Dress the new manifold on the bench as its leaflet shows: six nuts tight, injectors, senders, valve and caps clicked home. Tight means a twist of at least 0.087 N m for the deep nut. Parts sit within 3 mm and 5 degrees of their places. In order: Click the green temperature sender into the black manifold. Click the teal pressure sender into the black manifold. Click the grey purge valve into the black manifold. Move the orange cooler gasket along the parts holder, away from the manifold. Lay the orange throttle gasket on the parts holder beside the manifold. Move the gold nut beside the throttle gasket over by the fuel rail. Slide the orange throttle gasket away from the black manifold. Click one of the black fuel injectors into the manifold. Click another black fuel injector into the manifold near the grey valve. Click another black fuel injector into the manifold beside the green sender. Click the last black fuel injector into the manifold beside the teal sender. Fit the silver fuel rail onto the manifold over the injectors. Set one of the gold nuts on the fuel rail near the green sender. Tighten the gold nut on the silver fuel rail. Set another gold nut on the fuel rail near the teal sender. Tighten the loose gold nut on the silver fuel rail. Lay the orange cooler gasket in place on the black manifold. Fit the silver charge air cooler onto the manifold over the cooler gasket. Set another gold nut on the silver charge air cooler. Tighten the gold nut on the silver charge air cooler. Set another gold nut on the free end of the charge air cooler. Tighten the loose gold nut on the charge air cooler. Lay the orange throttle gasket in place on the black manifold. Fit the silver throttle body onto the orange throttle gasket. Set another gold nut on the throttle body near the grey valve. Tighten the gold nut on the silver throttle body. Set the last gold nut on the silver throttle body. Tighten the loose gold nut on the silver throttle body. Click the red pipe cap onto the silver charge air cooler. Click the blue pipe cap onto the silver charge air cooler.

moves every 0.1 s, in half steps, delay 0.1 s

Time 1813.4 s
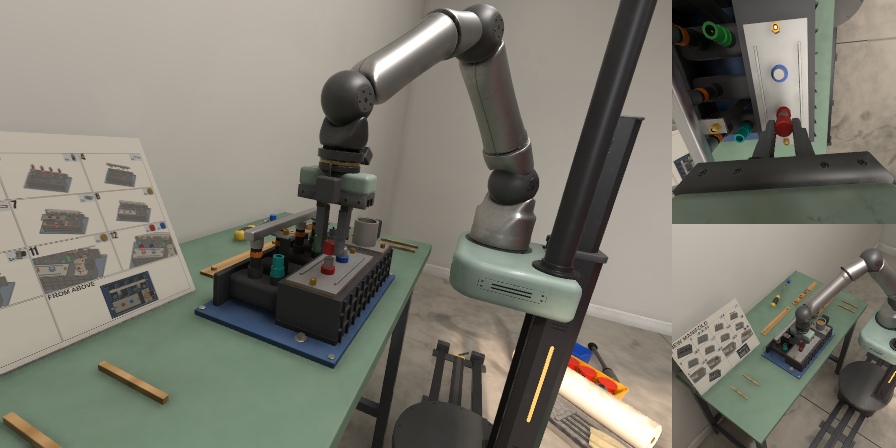C515 R503549377500600500592500461022e563448430

R500518502
R500522502e487510503
R500522500e487510501
R500524502
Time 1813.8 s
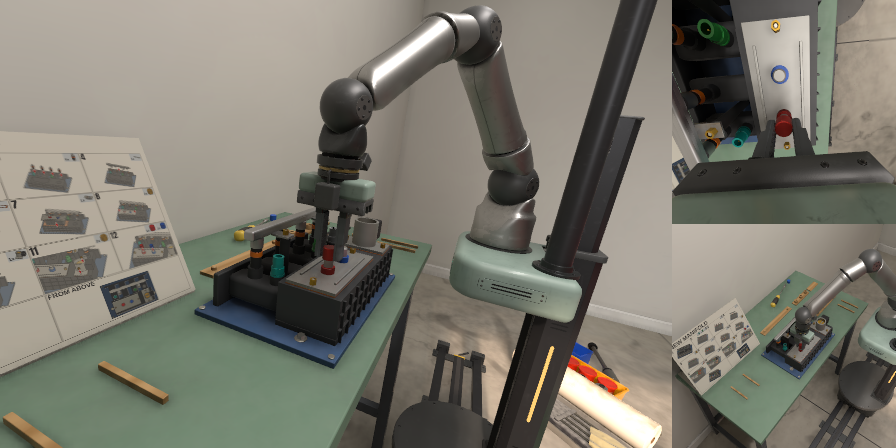C515 R503552377500600501592500461022e561449430

R500526500
R500526500
R500532500
R500534502500500498500
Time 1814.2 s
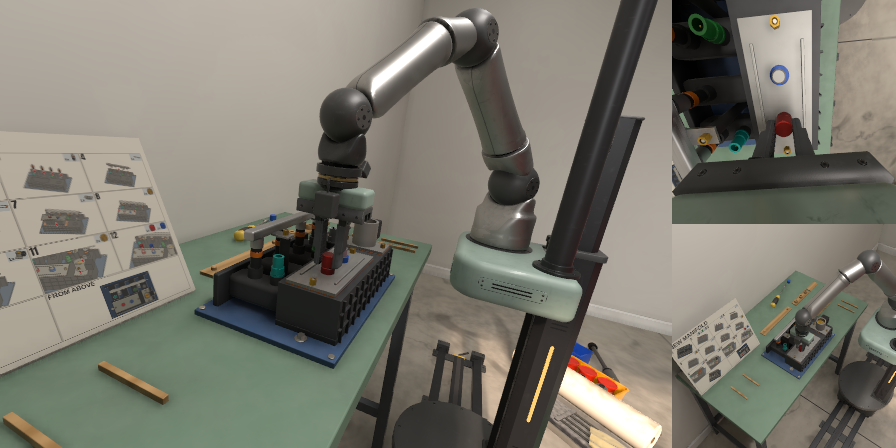C515 R503555377499600500592501461022e560450429

R500526502
R500512502
R500498502
R500494502
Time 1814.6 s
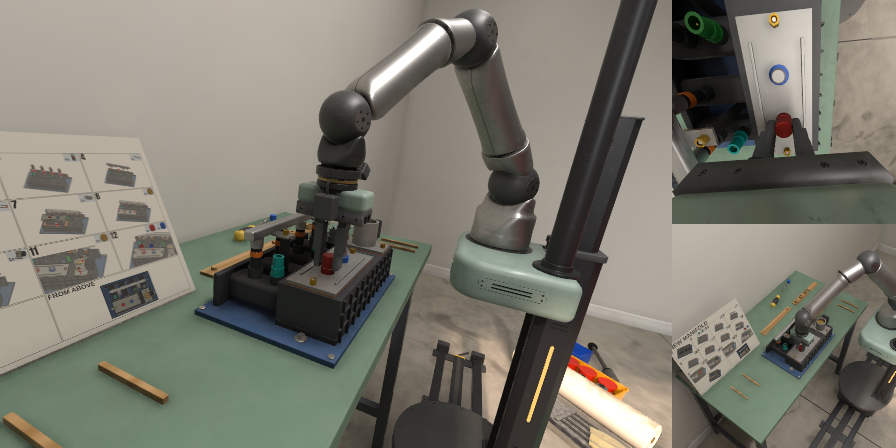C515 R503555377500600500592500460022e560450429

hold
hold
R500502502
R500510502
R500518502
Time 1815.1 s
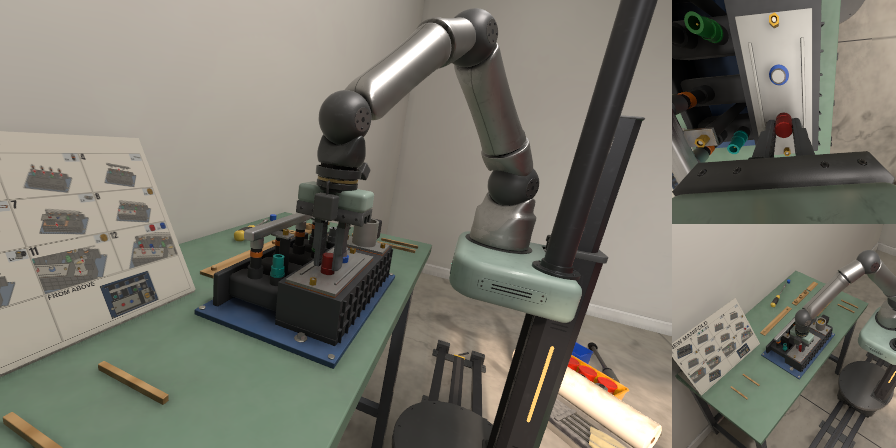C515 R503555377500600500592500460022e560450429

R500526502
R500532502
R500538502
R500540502
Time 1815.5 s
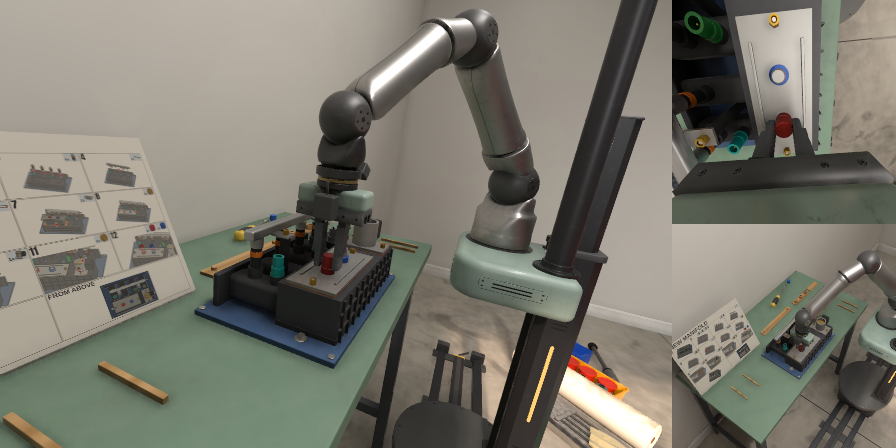C515 R503555377500600500592500460022e560450429

R500536502
R500524502
R500512502
R500508502
hold
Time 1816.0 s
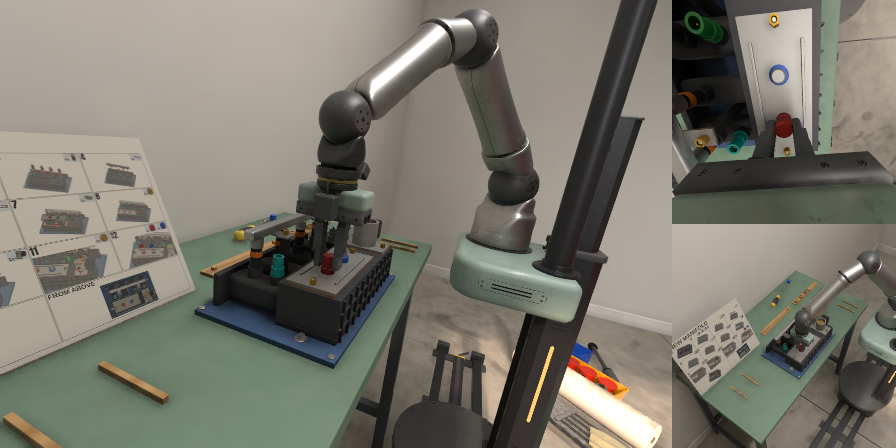C515 R503555377500600500592500460022e560450429

hold
R500508502500500498510
R500508502500500498507
hold
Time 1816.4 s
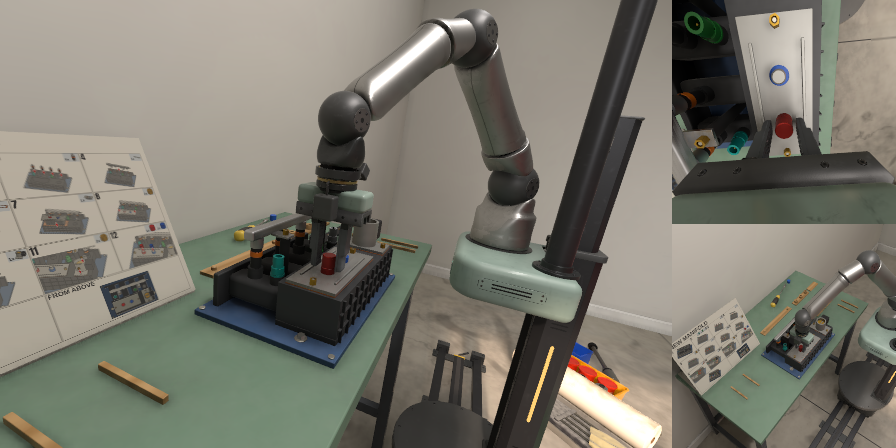C515 R503556377501600500592499460032e560450429

hold
hold
hold
R500484500
R500466500
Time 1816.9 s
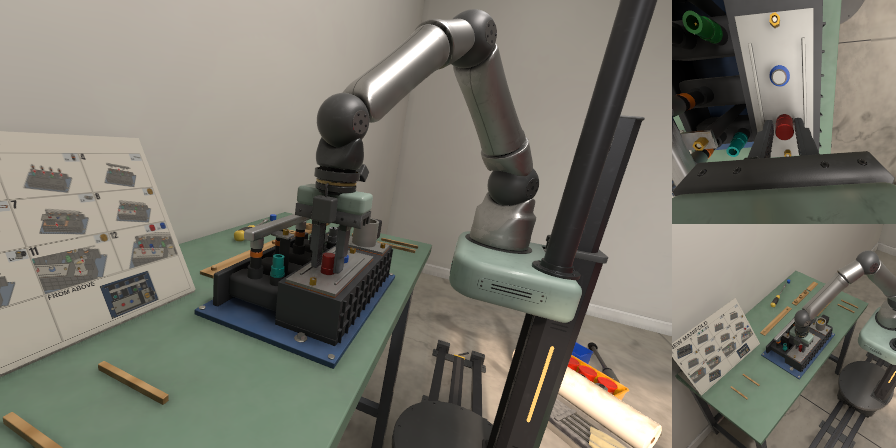C515 R503556377501600500592499460029e560451429

R502454500
R501454502500500502471
R500468502
R500486502
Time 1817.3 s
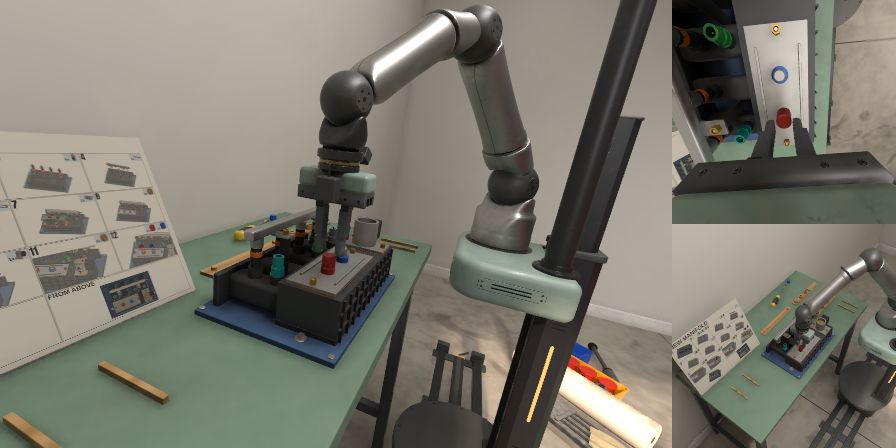C515 R503548377500600500592500461008e563447431

R500496502
hold
hold
hold
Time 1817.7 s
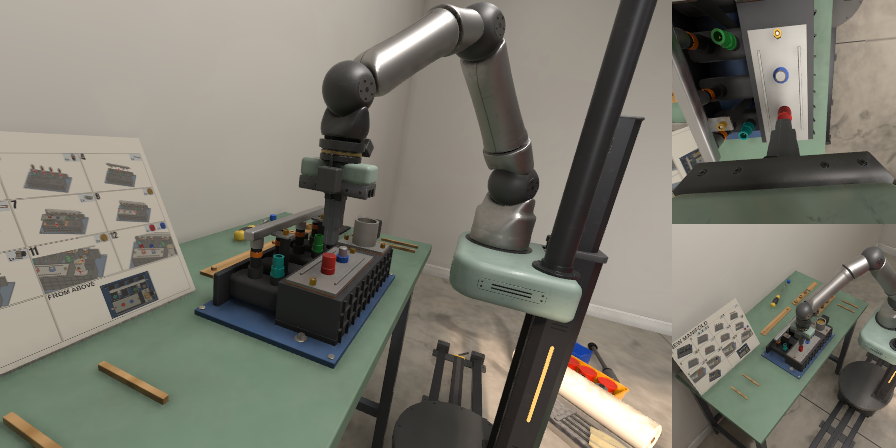C515 R503546378500600500592500461000e564446431

hold
hold
R500512500
R500522498
R500526498
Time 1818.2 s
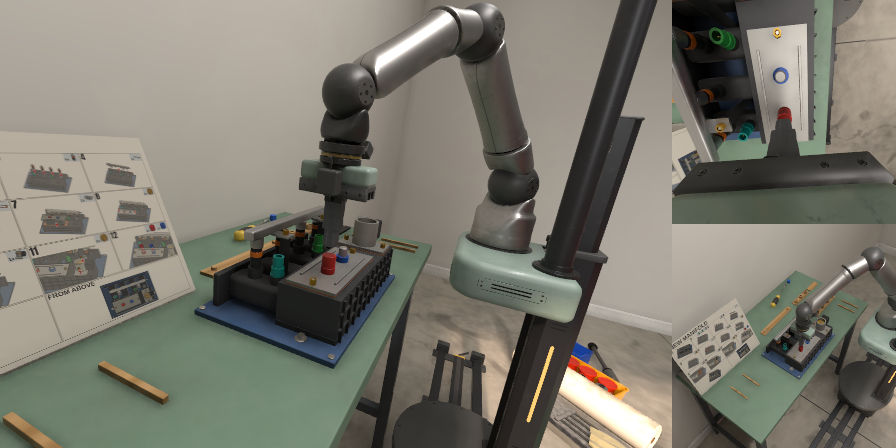C515 R503547378500600500592500461000e564447431

R500526500
R500524502
R500524500
R500532500
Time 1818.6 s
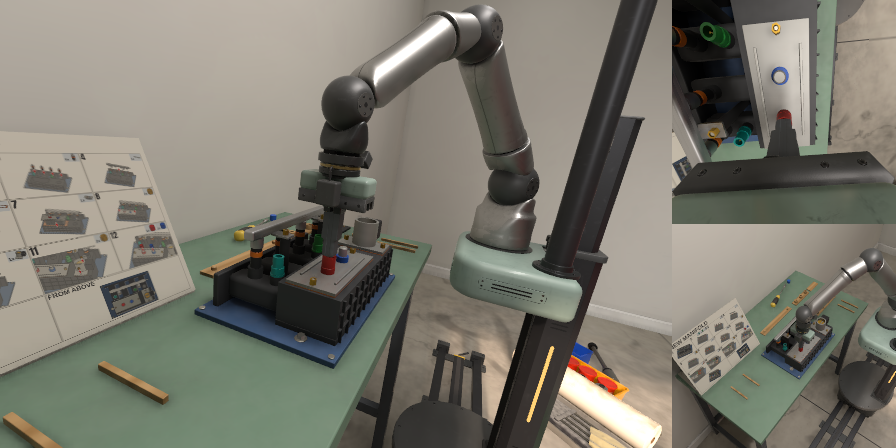C515 R503550377499600500592500461000e562448430

R500538500
R500540500
R500538500
R500522500
R500506500
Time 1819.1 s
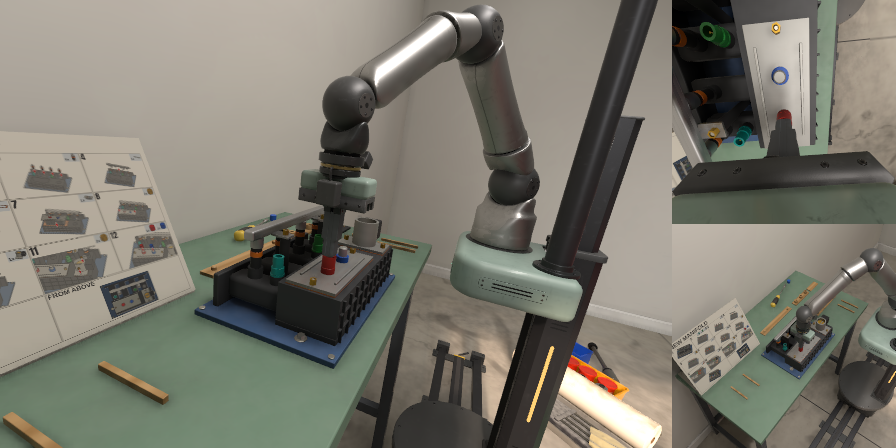C515 R503551377499600500592501461000e562448430

R500488500
R500472500e504492511
R500474500
hold
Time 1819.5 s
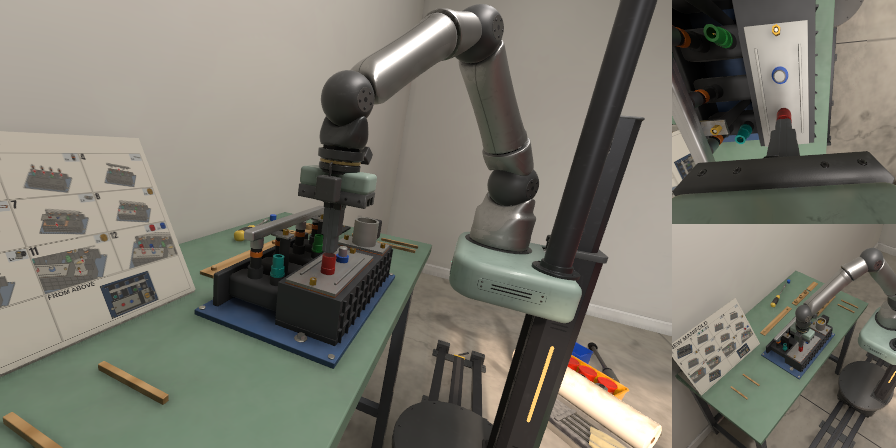C515 R503548377500600500592500461000e563447431

hold
hold
R498478508
R493454521
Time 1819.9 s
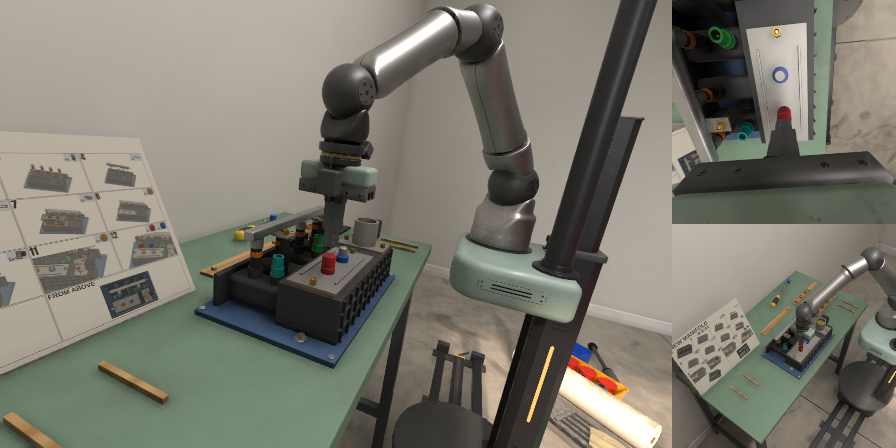C515 R503547377500600500592500461000e563447432

R483444554
R472450586500498500531
R465464607
R465478613502496500500
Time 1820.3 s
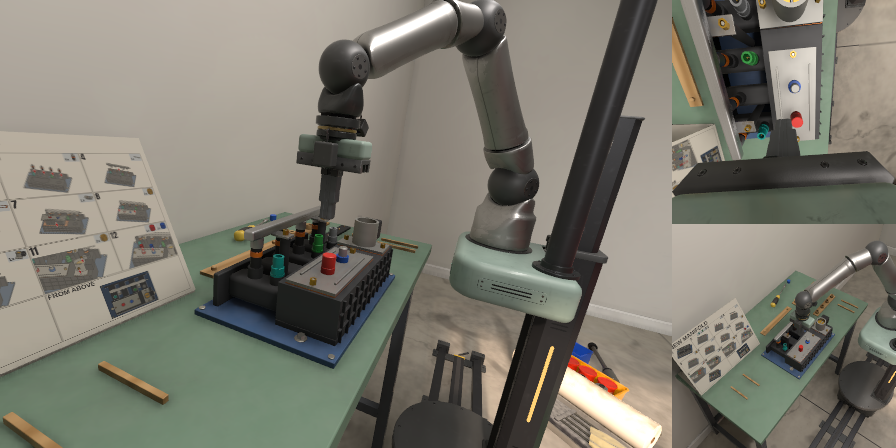C515 R500536389500600500592500461012e567442439

R463490615508490502500
R462496617514484503500
R462502618516480504500
R462506618518478504500
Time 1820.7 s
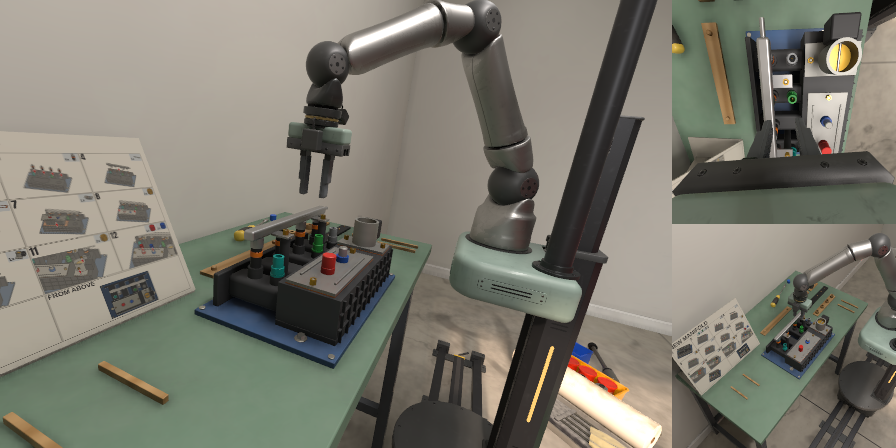C515 R492533414498600505595503468031e568439448

R462510620518476504500
R462514618518476502500
R462516618518476502500
R462518618520476503500
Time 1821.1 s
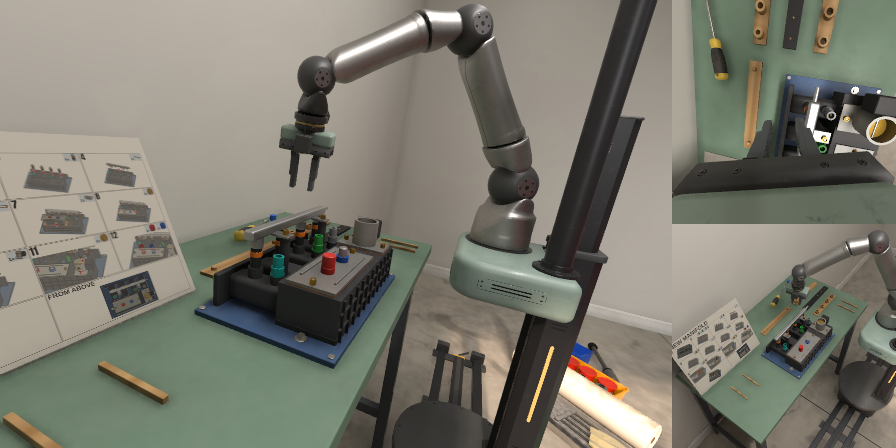C515 R483535440494598517599509486031e566440454

R462520618520476503500e478512532
R462524617518476500500
R462526617518478500500
R463526615521478499500
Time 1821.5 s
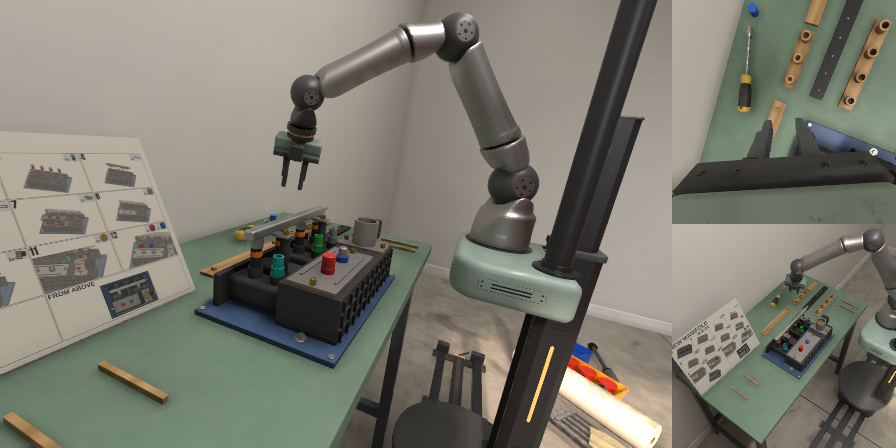C515 R475539466489595529599510506031e561442460

R461528612521478499500
R463534615521478499500
R463538613521478499500
R464540611519480496500
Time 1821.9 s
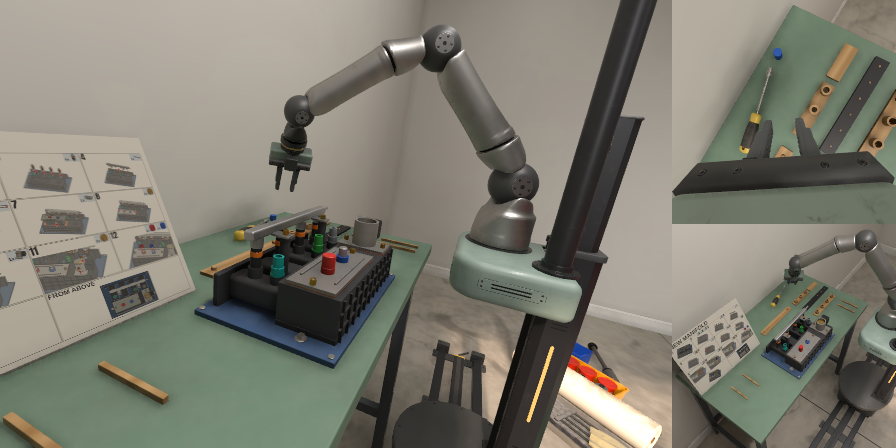C515 R467546492484590541597506524031e554448466

R465546607517484496500
R466552603513488499500
R467560595
R472566586502498500500
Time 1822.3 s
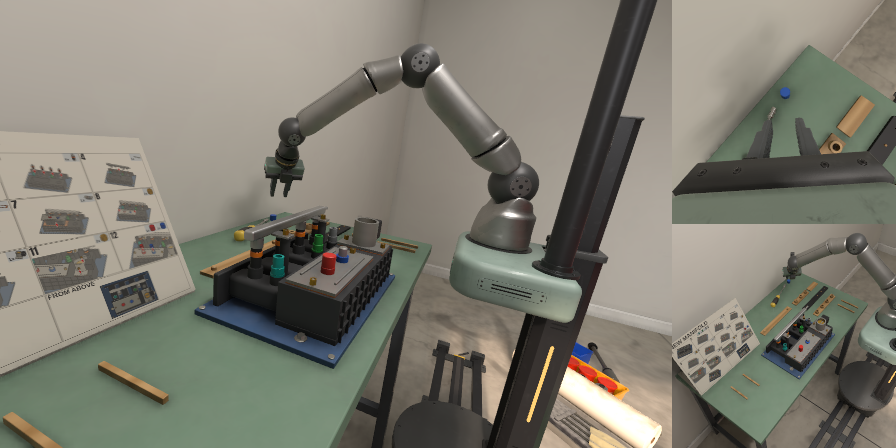C515 R459556515481585549593500536031e545458473

R480562559e471552538
R489548530
R495524511
hold
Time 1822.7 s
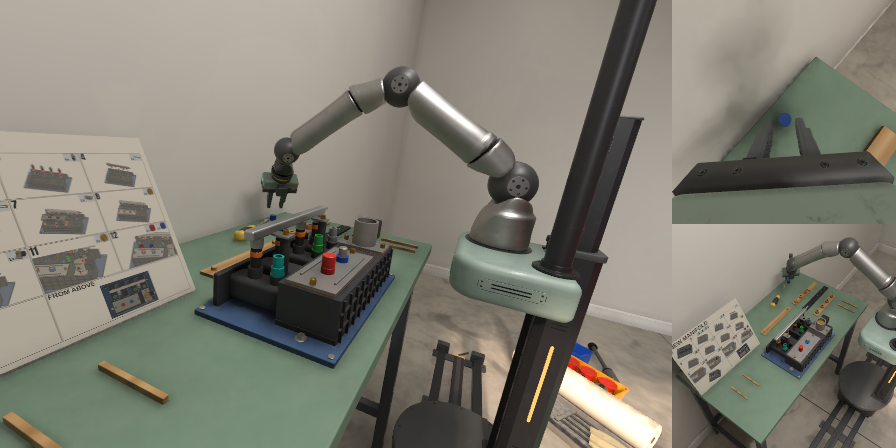C515 R454569529481585550593499537031e539469481

hold
hold
hold
hold
R500514502496500499500
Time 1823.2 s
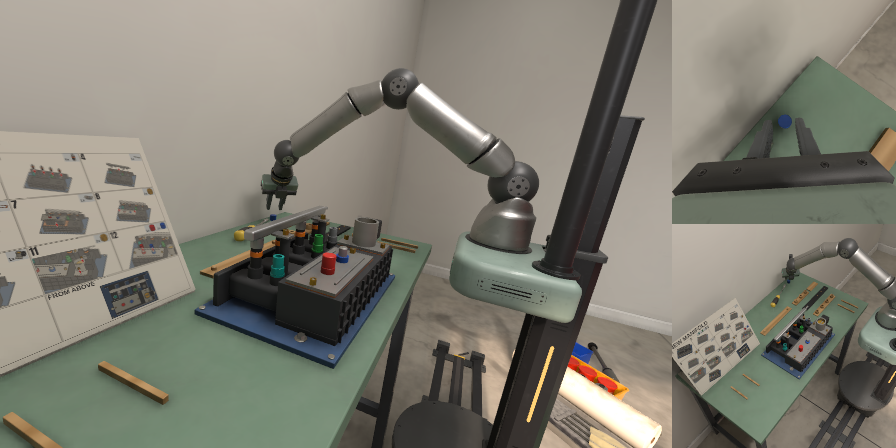C515 R454569529480584550593500537031e538469481

R499528506494500499500
R498536510494500499500
R496534507
R498530508
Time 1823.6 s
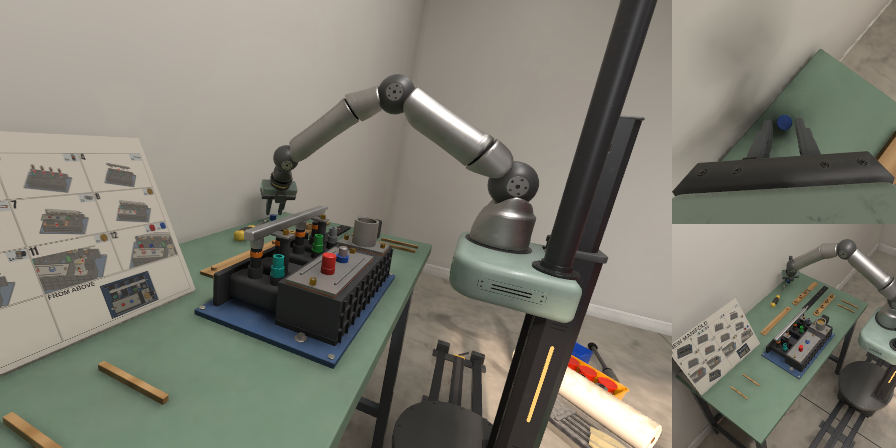C515 R454575531481586547593500537031e537472483

R499524506
R497512503
hold
hold
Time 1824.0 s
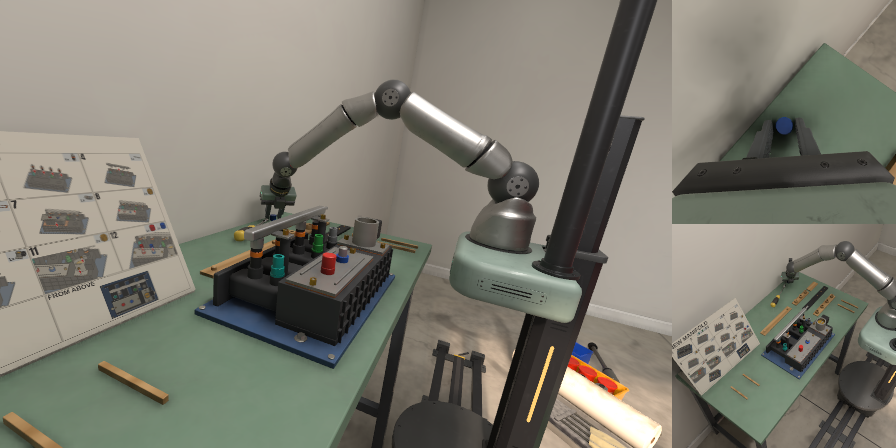C515 R453579532481586547593500537031e535476484

R502500500500500500469
hold
R500500500
hold
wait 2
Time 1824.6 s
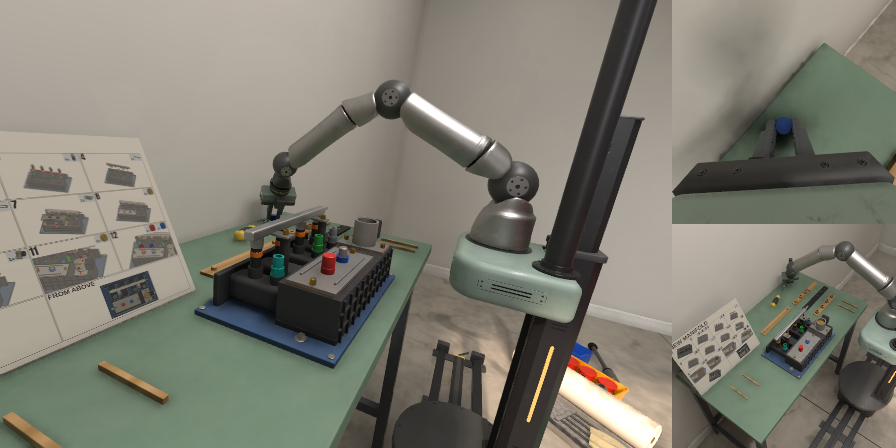C515 R454579532481586547593500537022e535476484

R504478493
R509454479
R519432453
R527426430
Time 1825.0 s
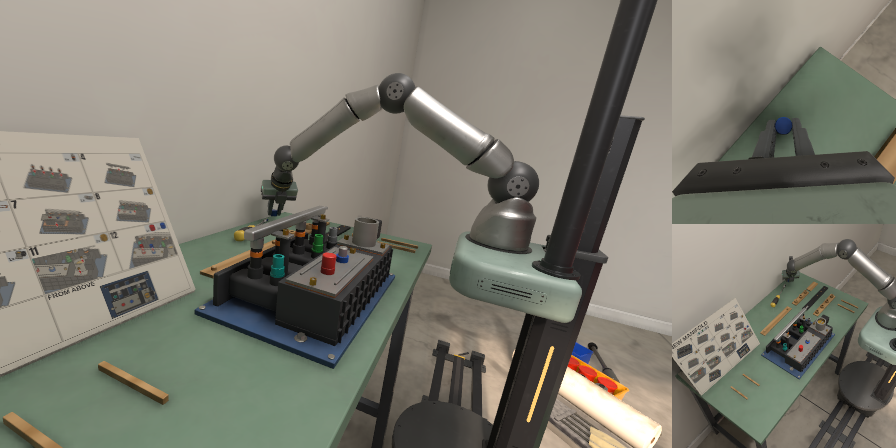C515 R455573529481586547593501537022e537472483

R535428414
R538438408e543436457
R539446402
R540452400
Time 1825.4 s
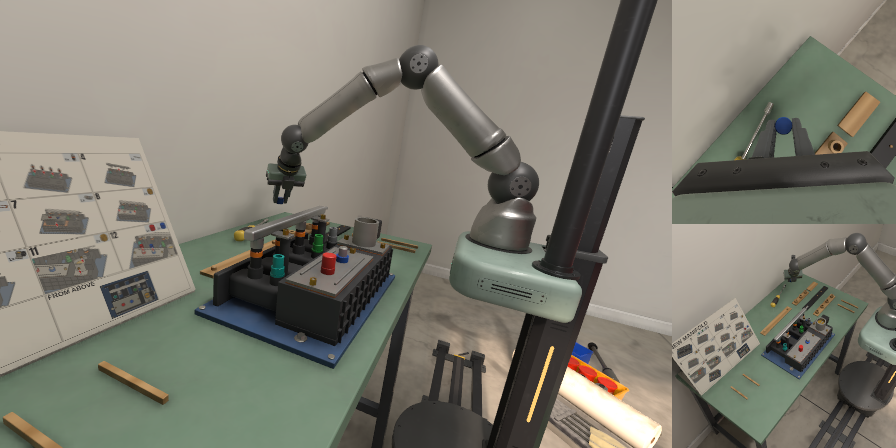C515 R463558510481586547593501537022e546457473

R541456397
R541460397
R543464395
R543466393
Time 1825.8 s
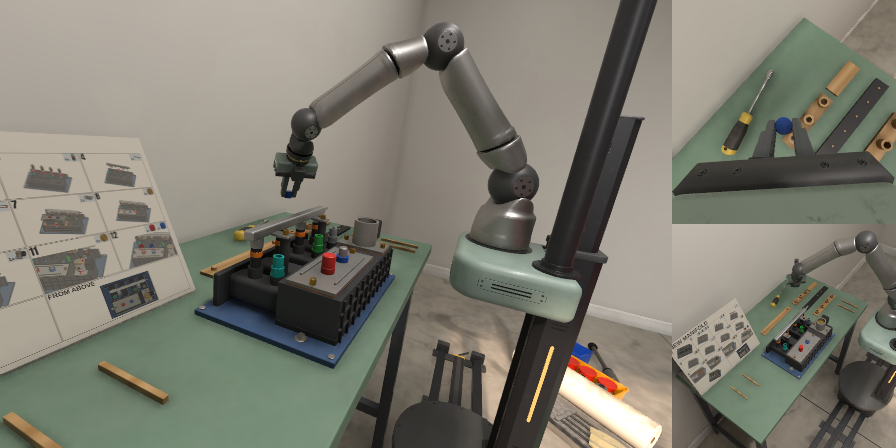C515 R472548487481586547593501537022e556446462

R541468395
R541472395
R543474393
R544476391
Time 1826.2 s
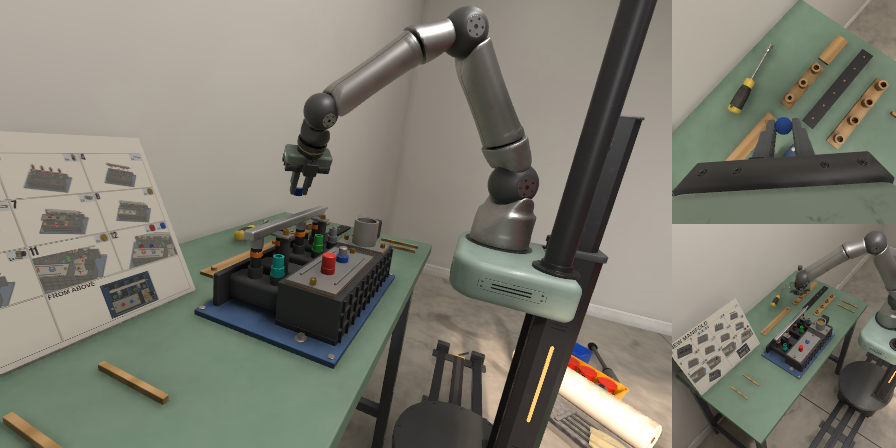C515 R481541463481586547593501537022e564440453

R544480391
R543482393
R544484391
R542488391
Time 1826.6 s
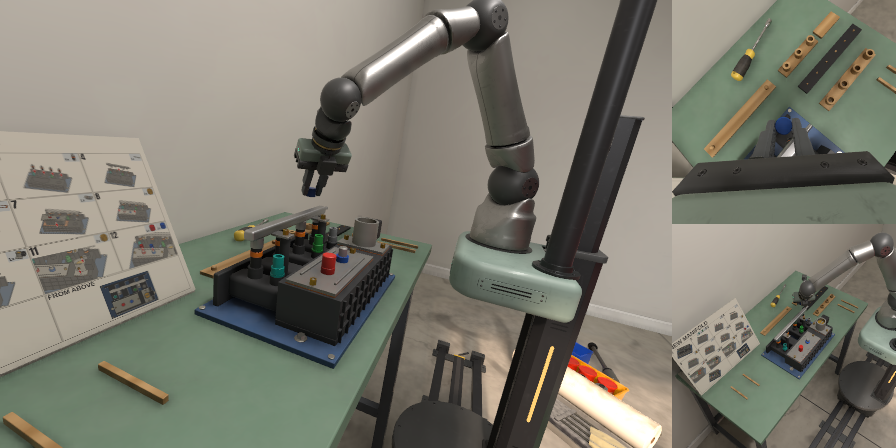C515 R491537439481586547593500537022e571438446

R542492391
R544498389
R544504389e495514462
R542514391
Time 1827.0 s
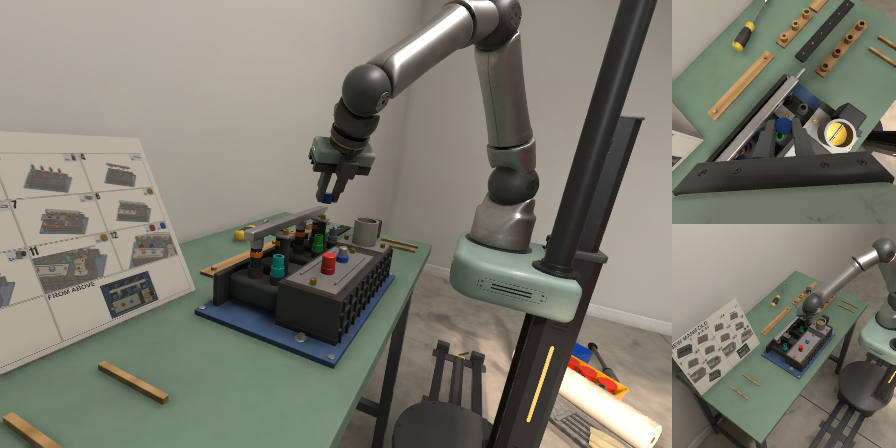C515 R501536415481586547593500537022e573439437

R540532400
R537546410
R524550442
R508544473
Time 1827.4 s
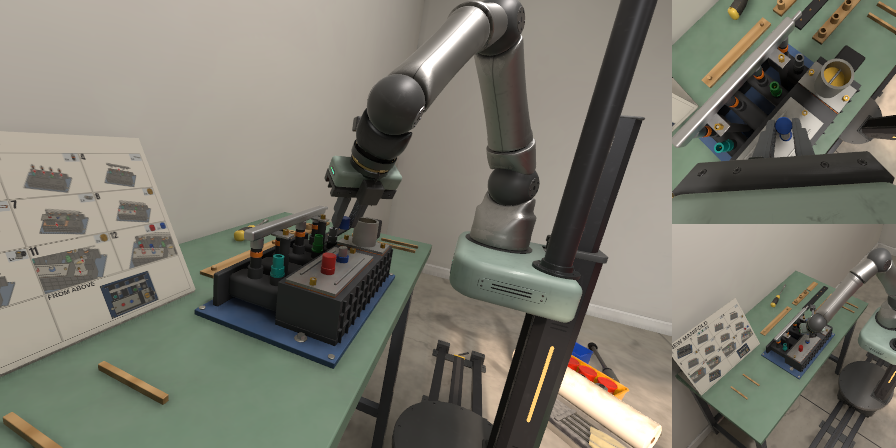C515 R509543394481586547593500537022e570444427

R502526492
hold
hold
R500500502
